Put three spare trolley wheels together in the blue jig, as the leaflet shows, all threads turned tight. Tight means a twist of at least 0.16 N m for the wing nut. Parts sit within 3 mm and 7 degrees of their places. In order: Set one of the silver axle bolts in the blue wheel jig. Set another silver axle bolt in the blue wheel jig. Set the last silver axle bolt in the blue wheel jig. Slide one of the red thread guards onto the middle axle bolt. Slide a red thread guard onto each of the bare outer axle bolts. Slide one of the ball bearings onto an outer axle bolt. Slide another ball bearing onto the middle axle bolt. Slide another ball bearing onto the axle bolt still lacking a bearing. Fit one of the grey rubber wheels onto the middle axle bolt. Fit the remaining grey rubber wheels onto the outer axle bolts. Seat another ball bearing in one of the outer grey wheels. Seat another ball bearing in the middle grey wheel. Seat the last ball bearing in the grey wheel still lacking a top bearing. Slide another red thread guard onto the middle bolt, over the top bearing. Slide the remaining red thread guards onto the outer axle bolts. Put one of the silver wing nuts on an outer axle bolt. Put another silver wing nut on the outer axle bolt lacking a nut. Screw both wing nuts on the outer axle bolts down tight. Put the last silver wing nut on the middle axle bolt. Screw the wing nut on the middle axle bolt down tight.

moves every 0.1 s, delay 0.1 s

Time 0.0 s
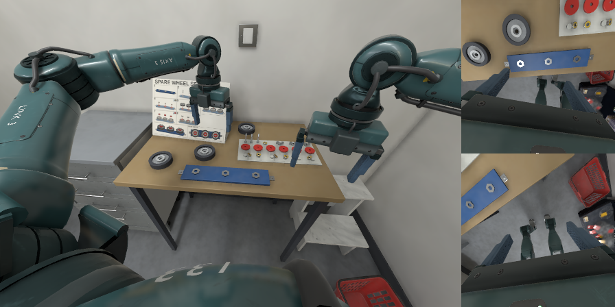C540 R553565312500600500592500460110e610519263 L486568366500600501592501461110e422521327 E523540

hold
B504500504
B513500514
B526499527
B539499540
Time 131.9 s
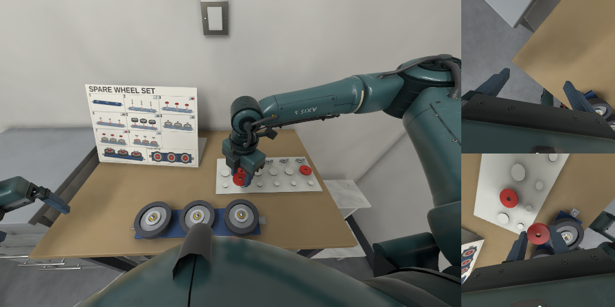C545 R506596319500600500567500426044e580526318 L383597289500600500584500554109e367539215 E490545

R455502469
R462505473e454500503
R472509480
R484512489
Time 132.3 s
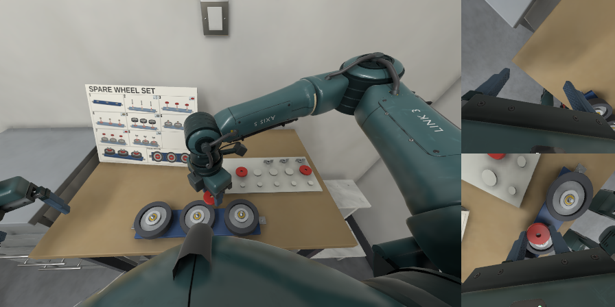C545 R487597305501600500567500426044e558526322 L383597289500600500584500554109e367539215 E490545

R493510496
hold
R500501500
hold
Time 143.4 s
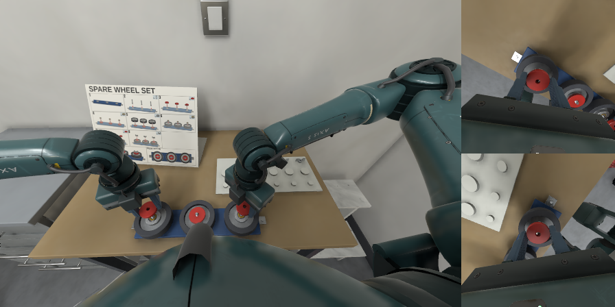C545 R510601300500600500567500425044e581528318 L446602298500600500593500538044e379530268 E490545

R499509498 L501509499
R500509500 L500510500
R500508500 L500509500
R500507500 L500507500
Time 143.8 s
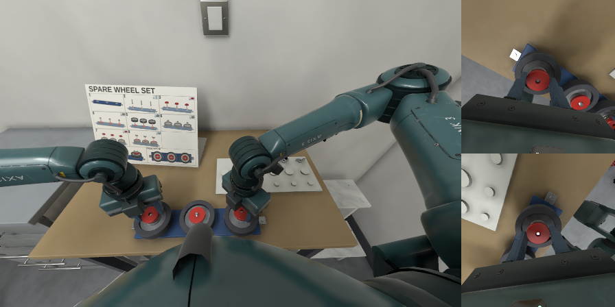C545 R509605299500600500567500425044e579530319 L446606296500600500593500538044e379532268 E490545

R500506500 L500505500
L500503500
hold
hold
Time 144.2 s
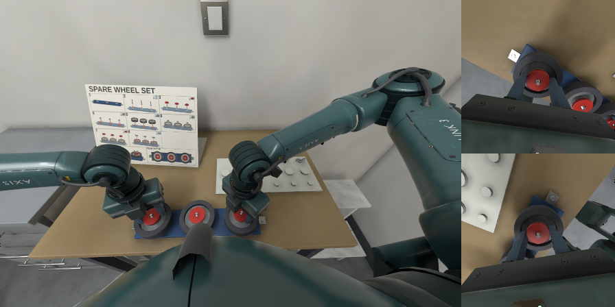C545 R509607299500600500567500425044e578531319 L447608296500600500593500537044e379533269 E490545

hold
R500500500500500500511 L500501500500500500511
hold
hold
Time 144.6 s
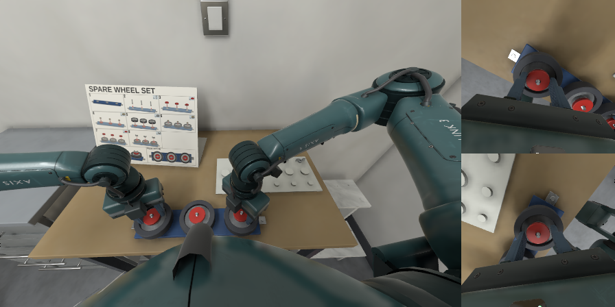C545 R509607299500600500567500425054e578531319 L447608296500600499593500537048e379533269 E490545

hold
hold
hold
hold
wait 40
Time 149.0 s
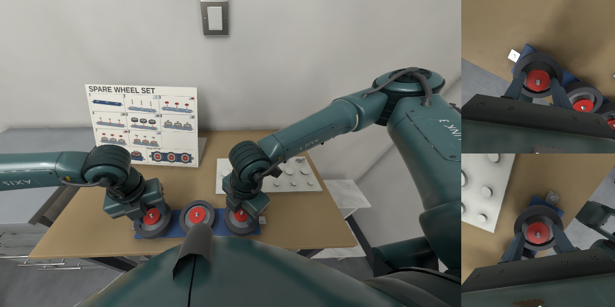C545 R509607299500600500567500425055e578531319 L447608296500600500593500537051e379533269 E490545

hold
hold
hold
R500495500 L500496500
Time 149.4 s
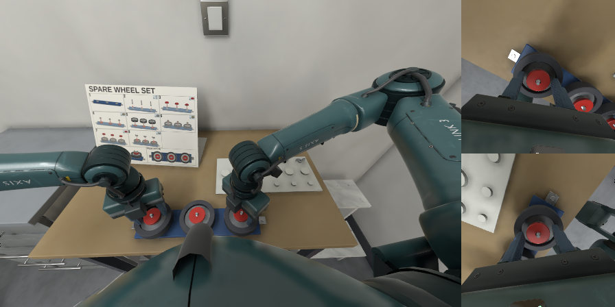C545 R509607299500600500567500425055e578531319 L447608296500600500593500537055e379533269 E490545

R500487500 L500487500e501490499
R505481510500497500500 L491480499
R514480526500492500500 L476478497500498500500
R521485541500485500500 L460482495500497500500
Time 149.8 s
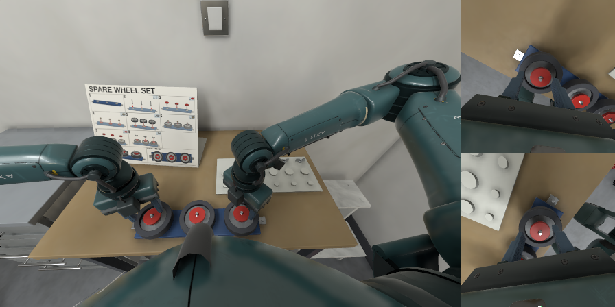C545 R511601302500600500569500428055e581529318 L443602296500600500593500538055e378530266 E490545

R526493551500478500500 L446490493500496500500
R530499556501473500500 L438497492500494501500
R531501557501471500500e522503488 L437499491500493501500
R531501558501471500500e513502492 L437499491500494501500
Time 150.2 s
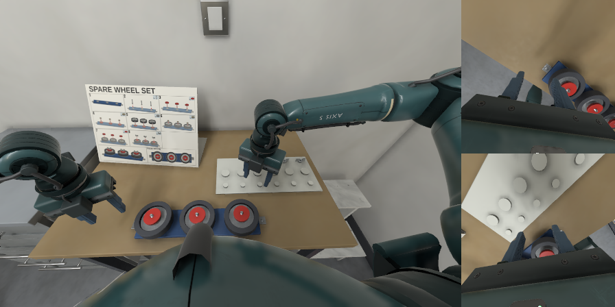C545 R523598325499600500589500455055e595529312 L420598293500600500589499545055e368532243 E490545

R530500558501471499500e507503496 L437499491499494501500
R529503555501474499500e502503499 L440500492499495500500
R525507549501480500500e498505502 L448500493500496500500
R519511537501486500500 L458499495500497501500
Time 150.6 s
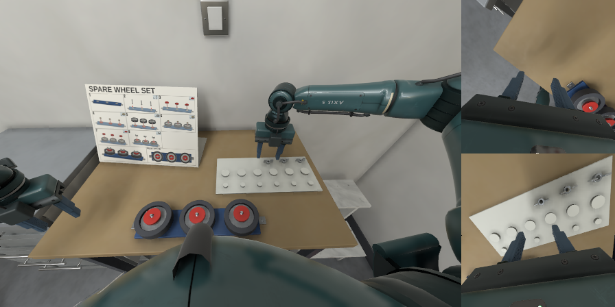C545 R536599349500600500600500493055e599530310 L394597290501600500585499552055e366538221 E490545

R510515521501493500500 L471499497
R504513509500497499500 L483500498
R501506502
R500501500501500500500
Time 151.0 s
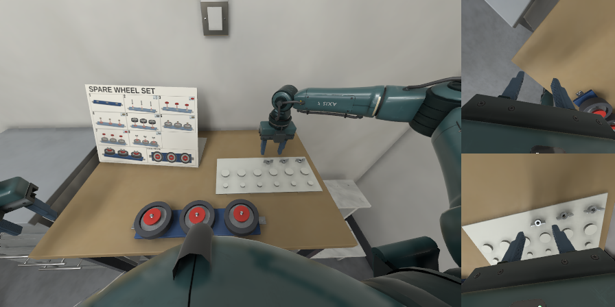C545 R541604357500600499600500503055e597533311 L382597288500600500584500554055e367539214 E490545

hold
hold
hold
R499506500500500500493
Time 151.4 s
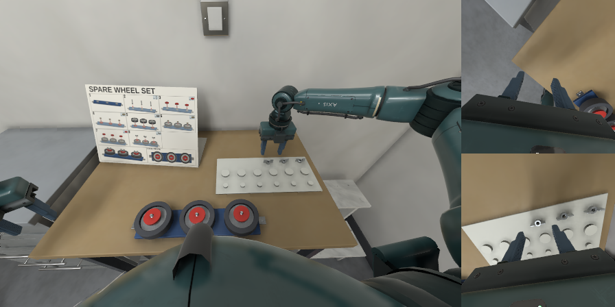C545 R541604357500600500600500503055e597533311 L383597288500600500584500554055e367539214 E490545

R500513501
R500519501
R500522500500501500500
R500519500
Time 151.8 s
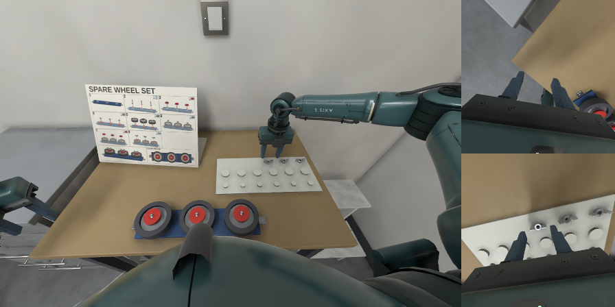C545 R541610357500600500600500503048e597535311 L383597288500600500584500554055e367539214 E490545

R500514500
R500507500
hold
hold
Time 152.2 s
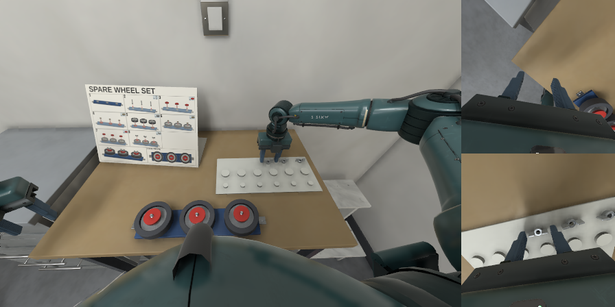C545 R541615358500600500600500502048e596538312 L383597288500600500584500554055e367539214 E490545

R500500500500500500460
R500500500500500500460
R500500500500500500460
R500500500500500500461
R500498500
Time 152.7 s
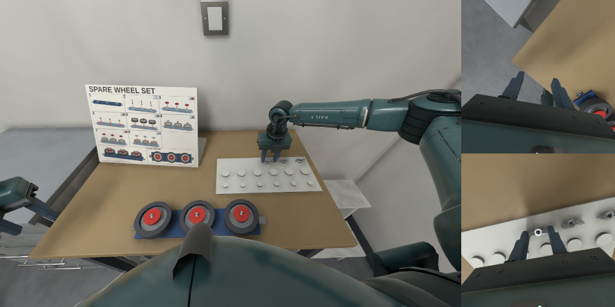C545 R541615358500600500600500502038e596538312 L383597288500600500584500554055e367539214 E490545

R500490500
R500480500500499500500
R498466499500497500500
R493455496500493500500
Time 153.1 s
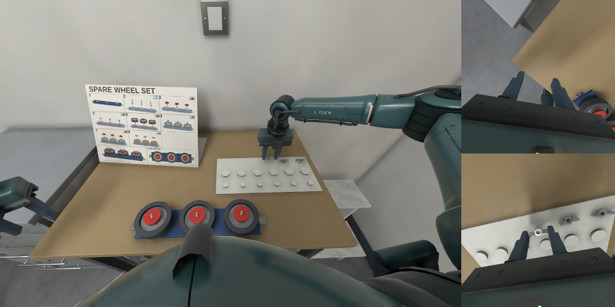C545 R541609357500600500600500503038e597536311 L383597288500600500584500554055e367539214 E490545

R477459486499489500500
R460470475499486499500e483484508
R450484469500483499500e475488512
R446495466500482500500e471492513
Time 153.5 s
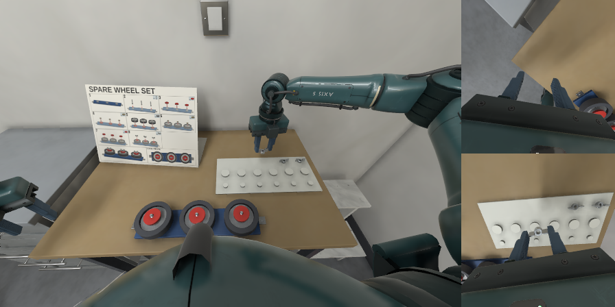C545 R528593350501600500598499521038e594529312 L383597288500600500584500554055e367539214 E490545

R444500465500480501500e465495514
R444500465500479501500
R444500465499479500500
R444500465499478500500
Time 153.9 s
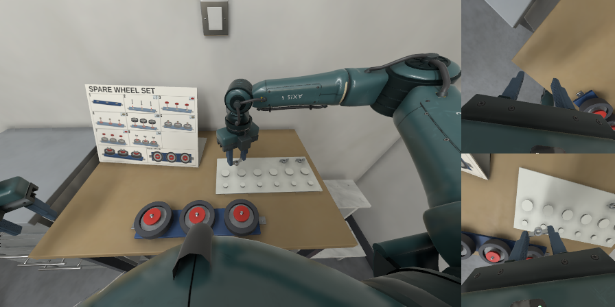C545 R503593335500600500587500550038e578526318 L383597288500600500584500554055e367539214 E490545

R445500466500478501500
R445500466500479501500
R445500466500480501500
R445500465500480501500e443499494
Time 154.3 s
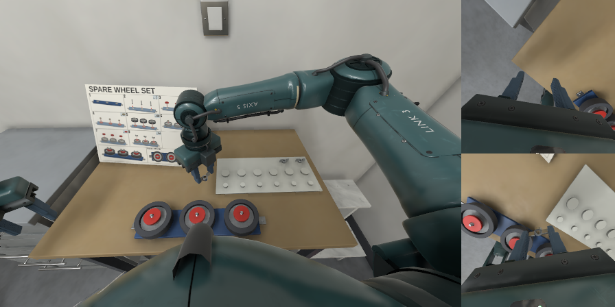C545 R479593320500600500566500575038e556527322 L383597288500600500584500554055e367539214 E490545

R445500466500482500500
R446500467500484500500
R450503469500487501500
R457507474500490501500
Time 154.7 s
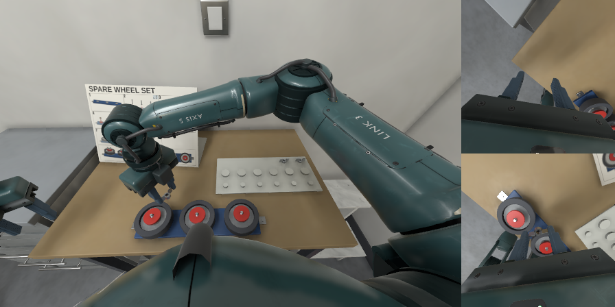C545 R455593305501600500543500590038e530528317 L383597288500600500584500554055e367539214 E490545

R472511483500494501500
R486513491
R495508498500499501500
L500500500
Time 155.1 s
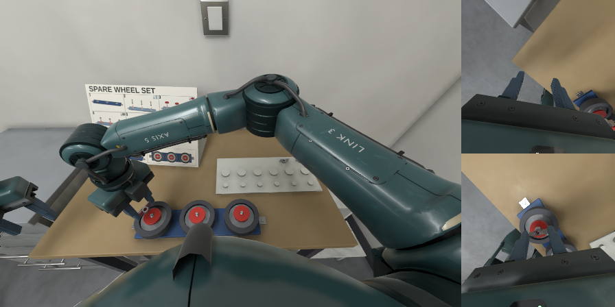C545 R444598298500600500536500593038e517532312 L383597288500600500584500554055e367539214 E490545

hold
R501500500
hold
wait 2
R504502499
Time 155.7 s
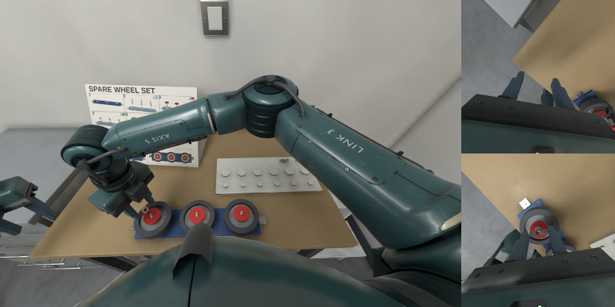C545 R444598298500600500536500593038e517532312 L383597288500600500584500554055e367539214 E490545

R507505497
R506508497
R504508498500501500500
R502505499500508500500
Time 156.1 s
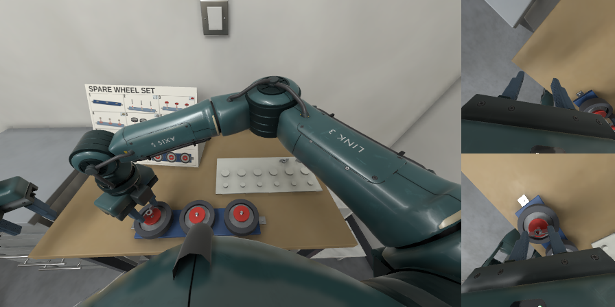C545 R446600297500600500536500593038e518533313 L383597288500600500584500554055e367539214 E490545

R500502500500518500500
R500501501500535499500
R501501501499549499500
R501501500499555500500
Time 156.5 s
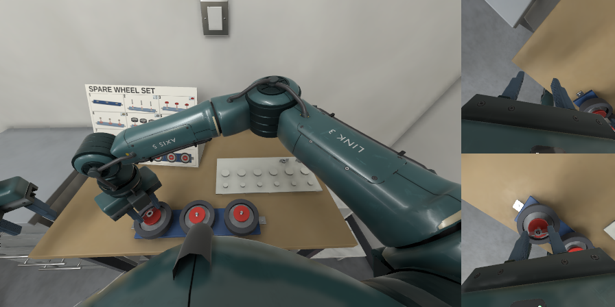C545 R446601297500600500569500572038e519533313 L383597288500600500584500554055e367539214 E490545

R501502500500556499500
R501502500500557499500
R501502500500557499500
R501502500499557499500e497494498
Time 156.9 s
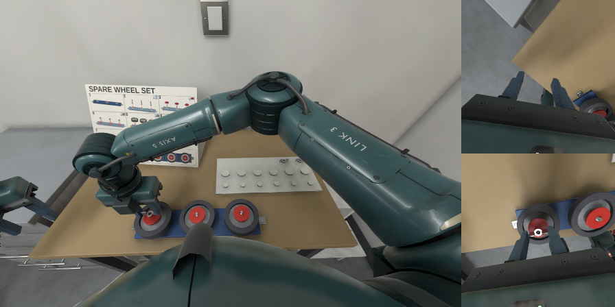C545 R446601298499600501600501495038e519531313 L383597289500600500584500554055e367539215 E490545

R501502500499557499500
R501502500500557499500
R501502499500556499500
R500502499500556499500
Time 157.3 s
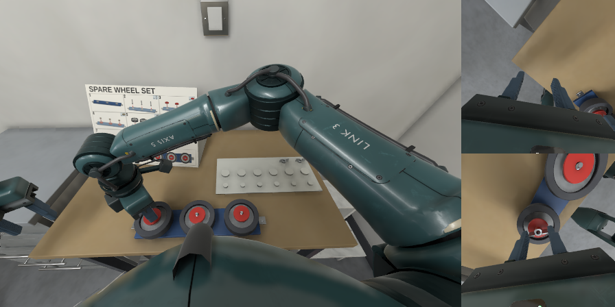C545 R447601298500600500561500421038e518528312 L383597289500600500584500554055e367539215 E490545

R500502499500556499500
R500502499500557499500
R500502500500553500500
R500502500499533500500
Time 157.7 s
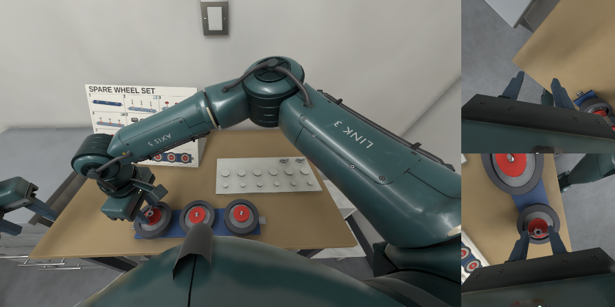C545 R447601297501600501482501402038e517526311 L383597288500600500584500554055e367539215 E490545

hold
R500502500500502500500
hold
hold
